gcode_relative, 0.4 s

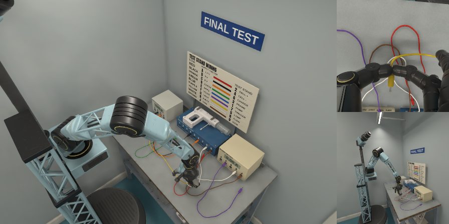R 467 -434 97, 3 1 -100, -1 100 1, 0, tips 0 -12 158, 30 94 176, 0 7 161, -30 95 176. Camera -34 -911 1326, 45 56 -69, 76 -65 -4

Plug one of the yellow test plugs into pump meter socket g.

G91 G1 X23.2 Y-66.3 Z-0.2 A-0.1 B0.4 C0.1 S0.0
